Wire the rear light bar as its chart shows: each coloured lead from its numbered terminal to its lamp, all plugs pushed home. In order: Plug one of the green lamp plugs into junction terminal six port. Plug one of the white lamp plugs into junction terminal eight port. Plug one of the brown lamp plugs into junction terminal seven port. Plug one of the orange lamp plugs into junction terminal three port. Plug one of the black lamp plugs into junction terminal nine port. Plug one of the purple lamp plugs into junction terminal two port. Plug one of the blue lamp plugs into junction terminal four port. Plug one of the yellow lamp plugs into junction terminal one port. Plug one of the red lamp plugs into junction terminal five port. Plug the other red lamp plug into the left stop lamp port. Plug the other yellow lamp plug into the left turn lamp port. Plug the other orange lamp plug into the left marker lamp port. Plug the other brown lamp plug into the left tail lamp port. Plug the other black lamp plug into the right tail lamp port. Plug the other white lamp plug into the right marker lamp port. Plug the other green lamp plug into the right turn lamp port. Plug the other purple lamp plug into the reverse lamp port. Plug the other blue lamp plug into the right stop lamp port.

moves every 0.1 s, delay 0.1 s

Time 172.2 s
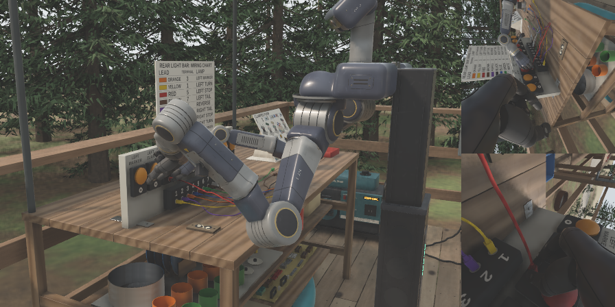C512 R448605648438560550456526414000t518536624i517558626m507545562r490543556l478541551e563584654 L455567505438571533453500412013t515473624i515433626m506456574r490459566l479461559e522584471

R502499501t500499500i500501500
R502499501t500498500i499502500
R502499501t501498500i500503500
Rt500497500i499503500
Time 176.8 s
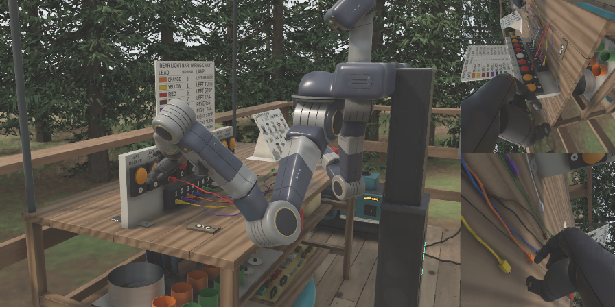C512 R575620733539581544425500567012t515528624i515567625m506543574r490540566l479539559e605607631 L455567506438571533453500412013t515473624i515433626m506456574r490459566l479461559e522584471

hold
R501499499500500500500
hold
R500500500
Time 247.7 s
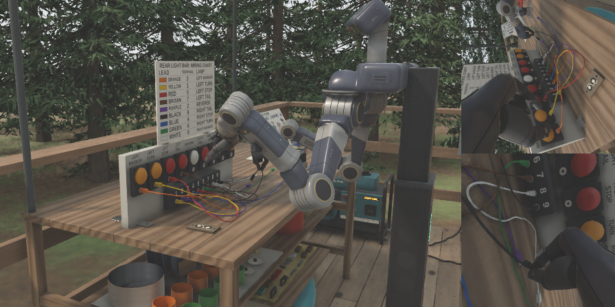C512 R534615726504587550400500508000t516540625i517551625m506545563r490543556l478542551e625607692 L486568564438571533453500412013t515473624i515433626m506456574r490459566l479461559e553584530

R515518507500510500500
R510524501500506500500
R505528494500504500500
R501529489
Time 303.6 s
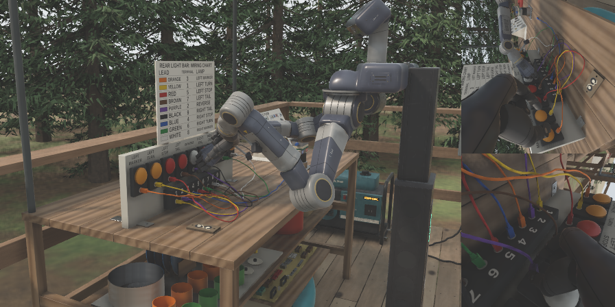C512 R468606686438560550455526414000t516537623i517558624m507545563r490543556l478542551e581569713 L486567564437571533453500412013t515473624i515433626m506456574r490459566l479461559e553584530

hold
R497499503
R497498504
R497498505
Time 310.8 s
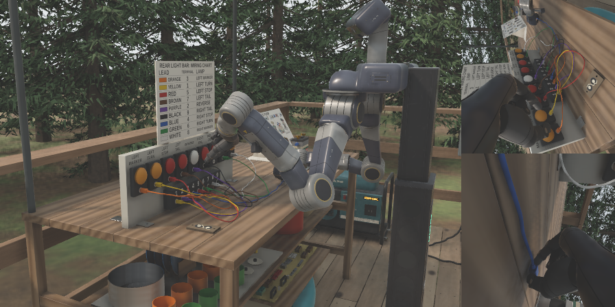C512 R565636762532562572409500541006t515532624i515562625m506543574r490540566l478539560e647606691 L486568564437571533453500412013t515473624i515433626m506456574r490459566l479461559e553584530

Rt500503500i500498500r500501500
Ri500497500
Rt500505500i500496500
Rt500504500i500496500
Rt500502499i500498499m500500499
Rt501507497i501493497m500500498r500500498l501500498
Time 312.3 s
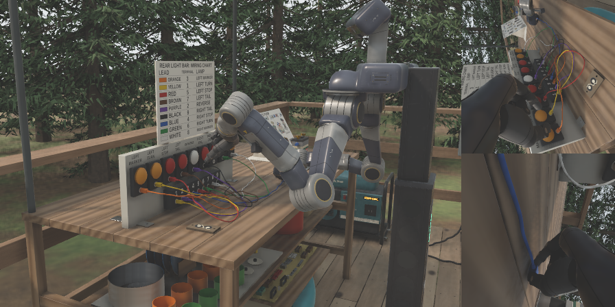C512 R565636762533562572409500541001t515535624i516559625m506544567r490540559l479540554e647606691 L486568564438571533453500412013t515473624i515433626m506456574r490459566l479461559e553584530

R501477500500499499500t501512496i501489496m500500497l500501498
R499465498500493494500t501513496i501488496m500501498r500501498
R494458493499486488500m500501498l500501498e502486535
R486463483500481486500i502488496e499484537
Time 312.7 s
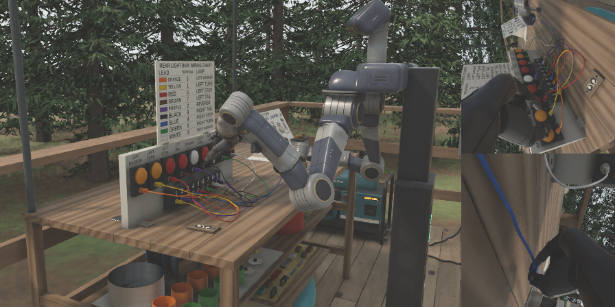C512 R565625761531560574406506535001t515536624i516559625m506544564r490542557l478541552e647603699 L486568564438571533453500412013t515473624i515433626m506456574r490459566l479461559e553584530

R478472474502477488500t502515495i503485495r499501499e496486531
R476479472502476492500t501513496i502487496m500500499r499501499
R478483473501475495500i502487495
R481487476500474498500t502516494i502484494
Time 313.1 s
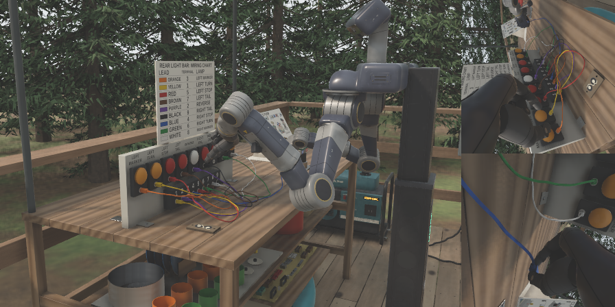C512 R554613751513554583402521501001t515536624i516559625m507545563r490543556l478542551e647598710 L486568564438571533453500412013t515473624i515433626m506456574r490459566l479461559e553584530

R483489479499474500500t502519493i503481493
R484490481498474501500t503522491i504479491
R484491483498474501500t503524490i504477490
R484492484497474501500t504527488i505474487
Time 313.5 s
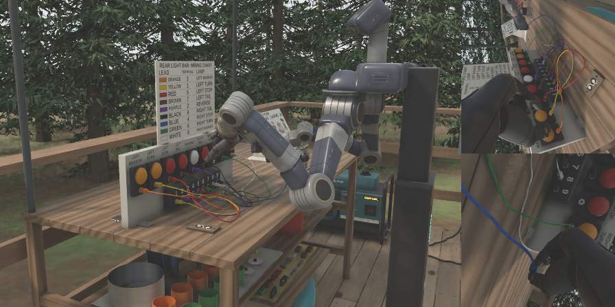C512 R544607740476555580412522459000t515537624i518558625m507545563r490543556l478542551e652590719 L486567564437571533453500412013t515473624i515433626m506456574r490459566l479461559e553584530

R481492482497475501500
R470491475498479500500
R458491468499483499500t506526489
R450493465500484498500t506523490i504478490e446480523
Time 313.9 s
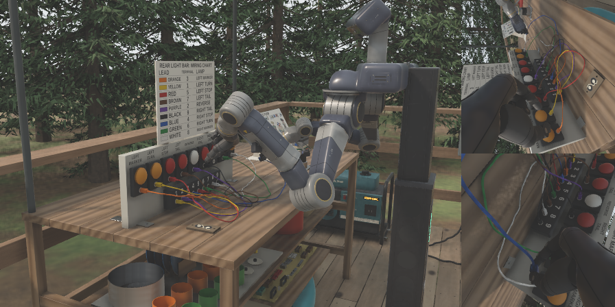C512 R532604731455557568428521434000t513537624i516558625m507545563r490543556l478542551e644579731 L486567564437571533453500412013t515473624i515433626m506456574r490459566l479461559e553584530

R448495468501484498500t507525489i505476489
R447498477501485498500t507527488i505475488
R447502487501485498500t506527488
R454504499500488498500
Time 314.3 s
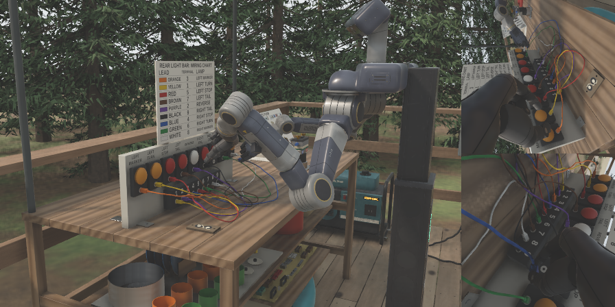C512 R508604719442559557446525420000t516537624i516558625m507545563r490543556l478542551e619568737 L486568564438571533453500412013t515473624i515433626m506456574r490459566l479461559e553584530

R465504507500492499500
R476503510500495500500
R485502508
R493500505500500501500t503524490i504478490
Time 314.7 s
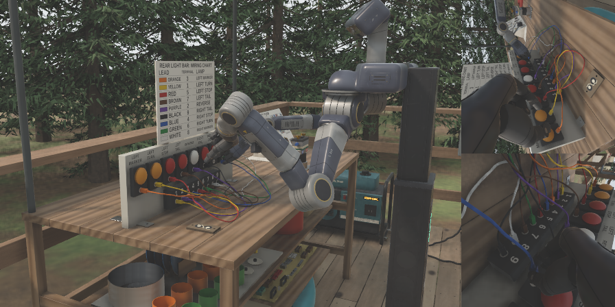C512 R493605720438560550456526414000t516537624i516558625m507545563r490543556l478542551e609564737 L486568564437571533453500412013t515473624i515433626m506456574r490459566l479461559e553584530

Rt502516495i502486495r500501499
Rt502512496i502489496
hold
Ri502489496
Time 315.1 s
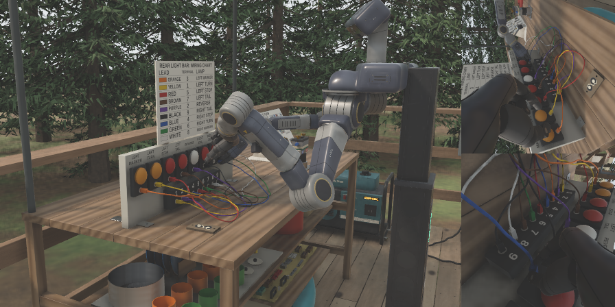C512 R492605721437560550455525414001t516536624i517559625m507545563r490543556l478542551e608564736 L486567564437571533453500412013t515473624i515433626m506456574r490459566l479461559e553584530

hold
hold
hold
hold
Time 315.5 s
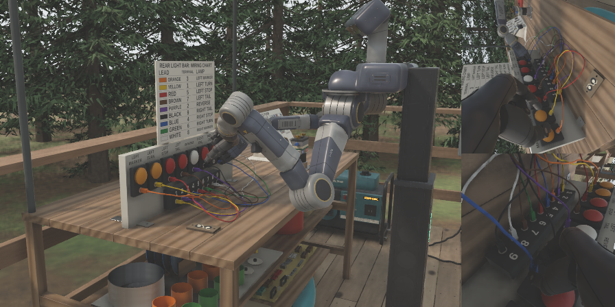C512 R492605721437560550455525414001t516536624i516559625m507545563r490543556l478542551e608564736 L486568564438571533453500412013t515473624i515433626m506456574r490459566l479461559e553584530

R498500502
R495501503
R493500504
R494499504
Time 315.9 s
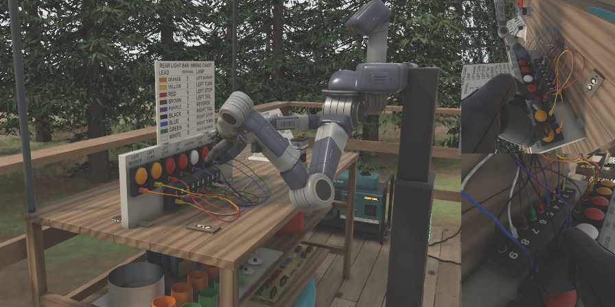C512 R490606722438560550455526414001t516536624i516559625m507545563r490543556l478542551e607564736 L486568564437571533453500412013t515473624i515433626m506456574r490459566l479461559e553584530

R497499502
hold
hold
hold
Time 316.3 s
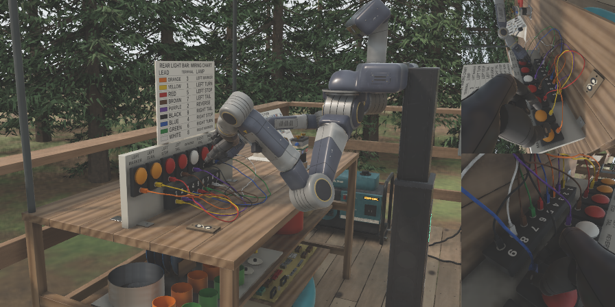C512 R489606723437560550455525414001t517536624i516559625m507545563r490543556l478542551e606563735 L486567564437571533453500412013t515473624i515433626m506456574r490459566l479461559e553584530

R500500501
R500499502t501514495i502485494
R499499503t501517494i503482493
R498499503t501520492i503479491
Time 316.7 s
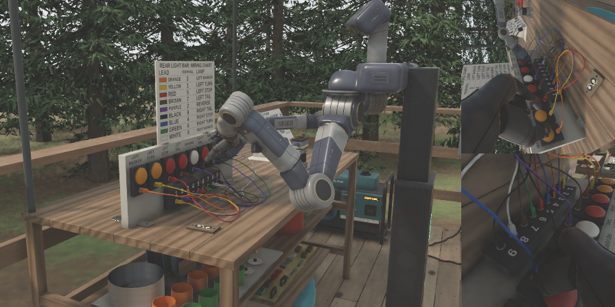C512 R488606723438560550455526414000t517536624i517559625m507545563r490543556l478542551e605563735 L486567564437571533453500412013t515473624i515433626m506456574r490459566l479461559e553584530

R498499504t501523490i503477489
R497499504t502526489i504474488
Rt502528487i505472486
R498499503
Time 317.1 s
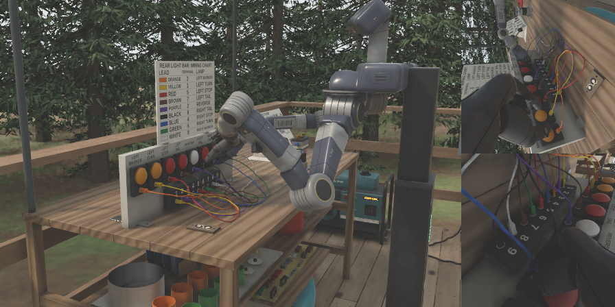C512 R488606723438560550456525414000t517537624i517558625m507545563r490543556l478542551e605563735 L486567564437571533453500412013t515473624i515433626m506456574r490459566l479461559e553584530

hold
hold
hold
R498499504
R497499505
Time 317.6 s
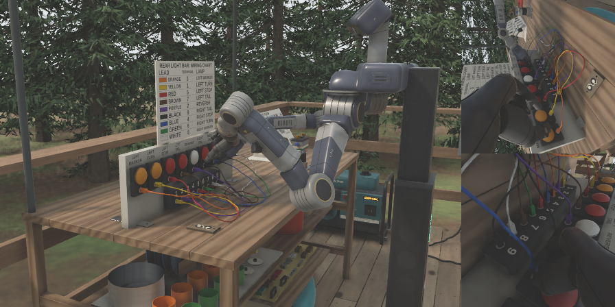C512 R488606723438560550456525414000t517537624i517559625m507545563r490543556l478542551e605563735 L486567564437571533453500412013t515473624i515433626m506456574r490459566l479461559e553584530

R496498506
R495498506
R494499507
R494499508
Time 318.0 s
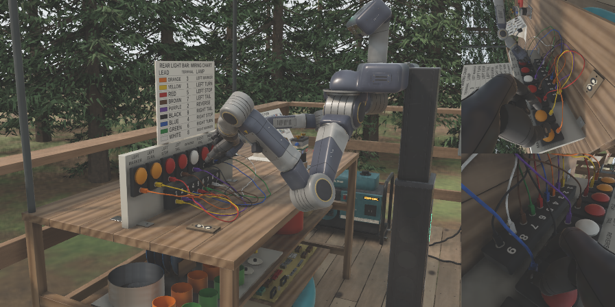C512 R487605724438560550456525414000t518537624i517559625m507545563r490543556l478542551e604563735 L487567564437571533453500412013t515473624i515433626m506456574r490459566l479461559e553584530

R494499509
hold
hold
R499499503t500524490i503475489e500495502
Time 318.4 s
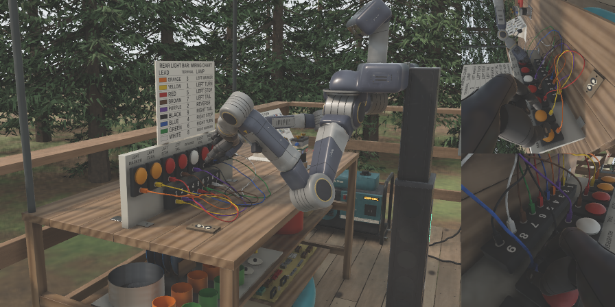C512 R486605724438560550456525414000t518537624i517559625m507545563r490543556l478542551e603563735 L486567564437571533453500412013t515473624i515433626m506456574r490459566l479461559e553584530

R502500501t500510496i501489496e502497502
R502500500t501500500i500501500
Rt500498500i499502500
R502499501t501498500i500503500
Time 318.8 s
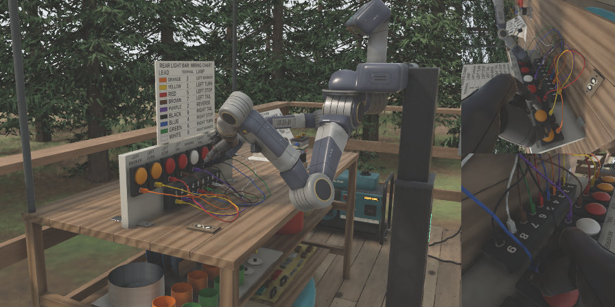C512 R487606724437560550455525414002t517535624i517561625m507545563r490543556l478542551e604562735 L486568564438571533453500412013t515473624i515433626m506456574r490459566l479461559e553584530

Rt500497500i500503500
Rt499493500i499506500m500499504r500498504l500499503
Rm500499506
Rt498495500i498502500r500498507l501498506
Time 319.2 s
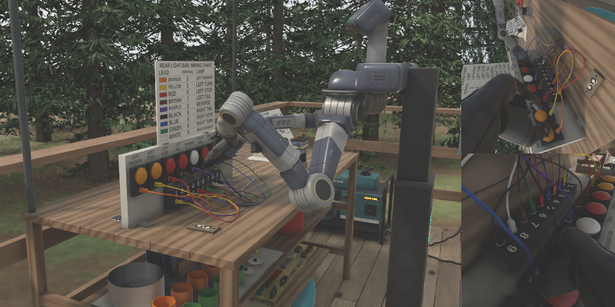C512 R487605724437560550455526414010t517530624i516566625m507544566r490542558l478541553e604562735 L486568564437571533453500412013t515473624i515433626m506456574r490459566l479461559e553584530

Ri499500500m500500506r500500504l500499504
R502499499m500500506r500500504l500500503
Rr500500502l500500502
R501499499r500500502
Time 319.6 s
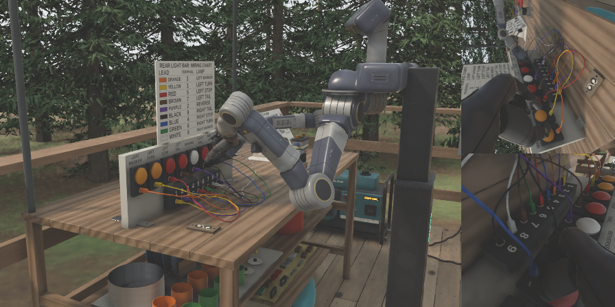C512 R487605724437560550455525414012t516528624i515567625m507543572r490541563l478540557e604562735 L486568564437571533453500412013t515473624i515433626m506456574r490459566l479461559e553584530

Rr500500502
Rl501500501
Rm500500501r500499501
R503498500r500499501l501500501
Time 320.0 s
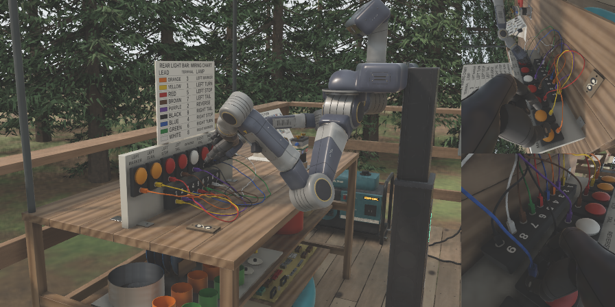C512 R487605724437560550455526414012t516527624i515567625m507544574r490541565l479540559e604562735 L486568564438571533453500412013t515473624i515433626m506456574r490459566l479461559e553584530

R505497499501500500500
R508494497l500499501
R512489495
R518486492
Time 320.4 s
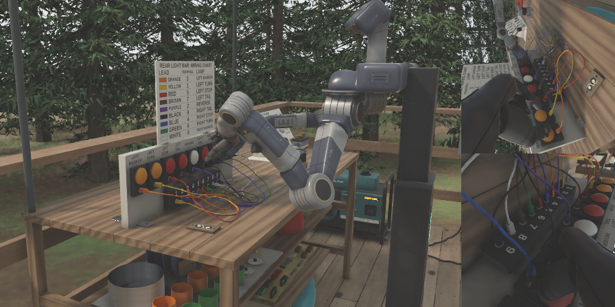C512 R490603723437559551455526415012t516527624i515567625m507543574r490540566l479539560e607561737 L486568564438571533453500412013t515473624i515433626m506456574r490459566l479461559e553584530

R523485489
R529482486
R538477482e525494510
R543474479e527492510
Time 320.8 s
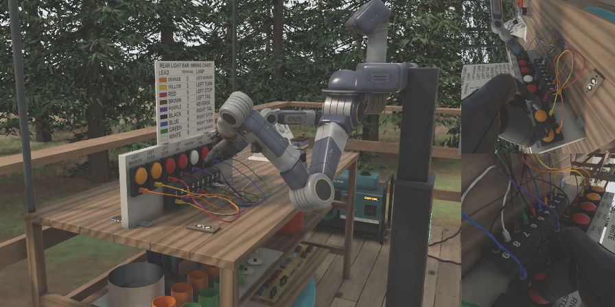C512 R505593715437559551455526414012t516527624i515567625m507543574r490540566l478539560e616560740 L486568564438571533453500412013t515473624i515433626m506456574r490459566l479461559e553584530

R543474479
R538478482
R530483485
R519488490
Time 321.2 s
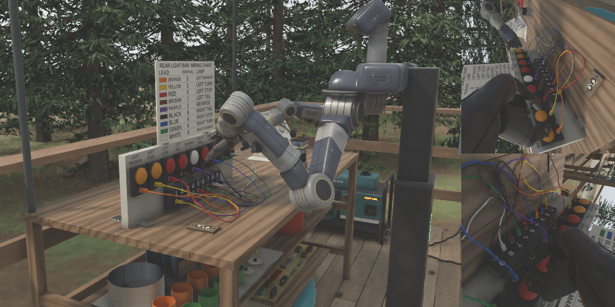C512 R518585708437559551455526415012t516527624i515567625m507543574r490540566l478539560e626558742 L486567564437571533453500412013t515473624i515433626m506456574r490459566l479461559e553584530

R509494496
hold
hold
hold
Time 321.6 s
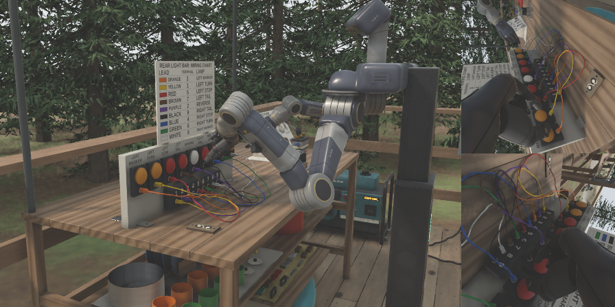C512 R520584707438559551455526415012t516527624i515567625m507543574r490540566l478539560e627558743 L486568564438571533453500412013t515473624i515433626m506456574r490459566l479461559e553584530

hold
hold
hold
hold
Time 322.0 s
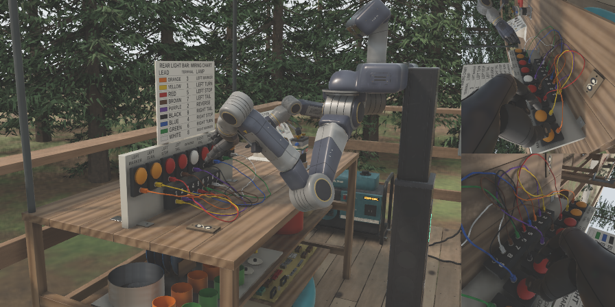C512 R520584707438559551455526415012t516527624i515567625m507543574r490540566l478539560e627558743 L486567564437571533453500412013t515473624i515433626m506456574r490459566l479461559e553584530

hold
hold
hold
hold
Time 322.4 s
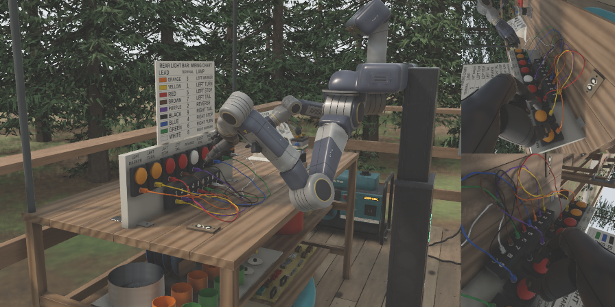C512 R520584707438559551455526415012t516527624i515567625m507543574r490540566l478539560e627558743 L486567564437571533453500412013t515473624i515433626m506456574r490459566l479461559e553584530

done
